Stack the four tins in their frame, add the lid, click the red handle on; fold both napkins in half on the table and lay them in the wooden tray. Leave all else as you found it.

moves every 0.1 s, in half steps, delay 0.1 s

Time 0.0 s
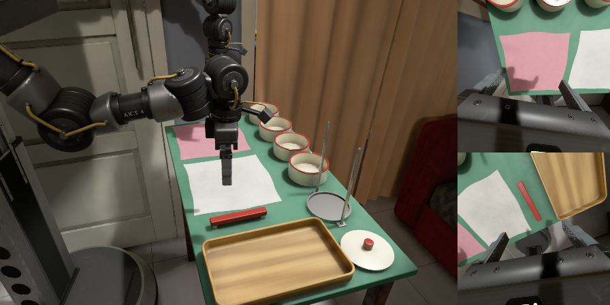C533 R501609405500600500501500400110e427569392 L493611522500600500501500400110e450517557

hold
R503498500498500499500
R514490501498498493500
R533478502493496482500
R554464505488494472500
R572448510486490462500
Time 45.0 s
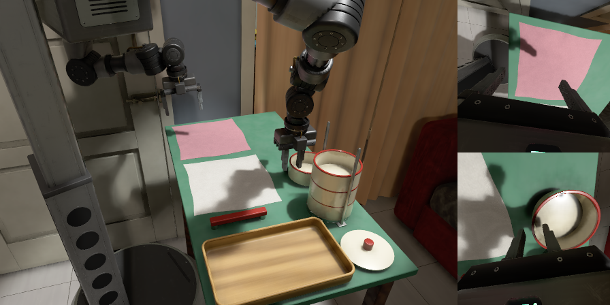C533 R549644453500600500597500526035e551529411 L461627518507600505598492520110e381586520

R500528500
R500518500
hold
hold
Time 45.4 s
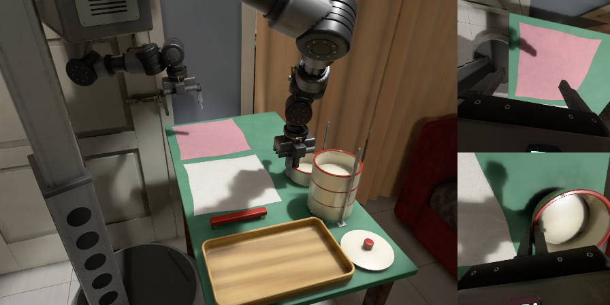C533 R549649453500600500597500526004e549532413 L461627518507600505598492520110e381586520

hold
hold
R497478500
R499450502
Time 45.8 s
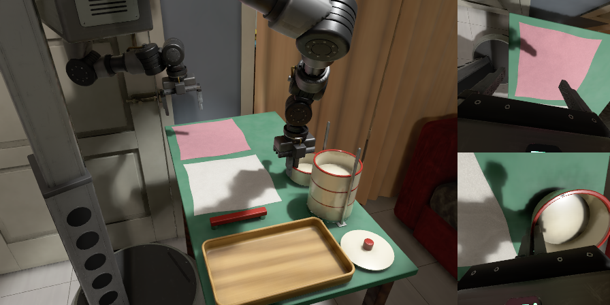C533 R549649453500600500597500526004e549532413 L461627518507600505598492520110e381586520

R502416501
R500396500e528430476
R501388498e526424474
R500388500e522426477
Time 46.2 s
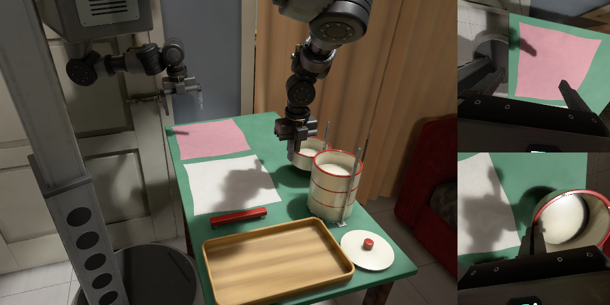C533 R549632453500600500597500526004e553523408 L461627518507600505598492520110e381586520

R500390500e517430480
R502388501e514430481
R503388500e511430481
R507390498e509428481
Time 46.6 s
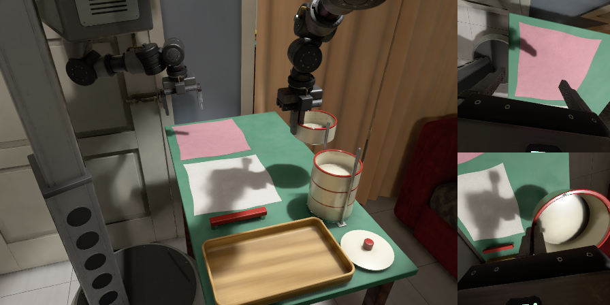C533 R549610453500600500597500526004e557508403 L461627518507600505598492520110e381586520

R524394495
R541404488
R552428463
R552450436
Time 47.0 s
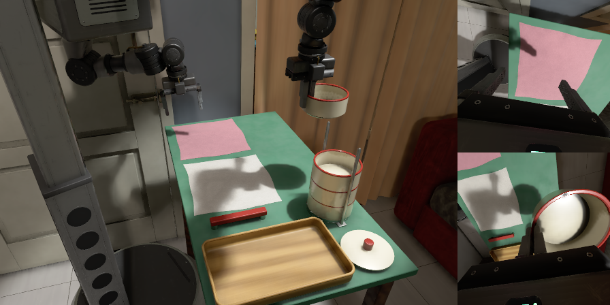C533 R554590451500600500597500526004e558495398 L461627518507600505598492520110e381586520

R532474409
R505492395
R489500390
R484502397
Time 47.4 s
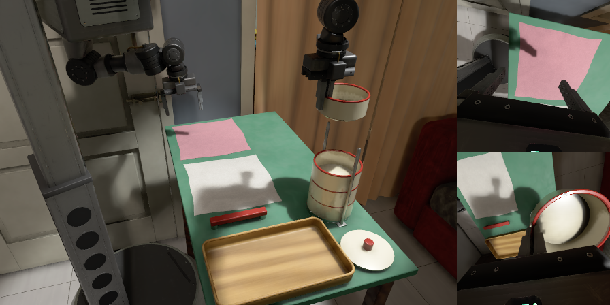C533 R559585433500600500597500526004e555491381 L461627518507600505598492520110e381586520

R485502415
R489502437
R495500466
hold
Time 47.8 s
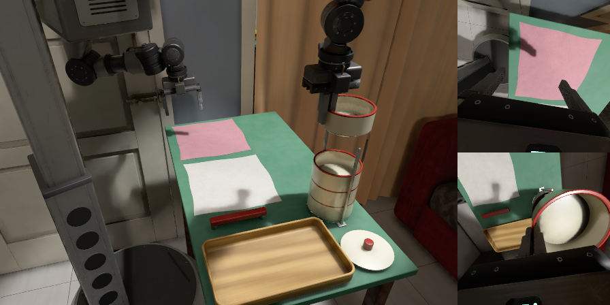C533 R557586417500600500597500526004e549492364 L461627518507600505598492520110e381586520

hold
hold
hold
R498518499e504502505
